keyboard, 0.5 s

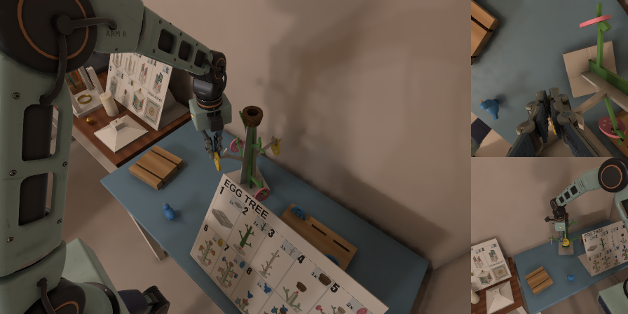R -59 575 512, 0 100 -1, 93 0 36, 5. Base. Camera 780, 1 76 65, 100 -1 0

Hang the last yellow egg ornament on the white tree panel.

> d12 f11 w4 x5
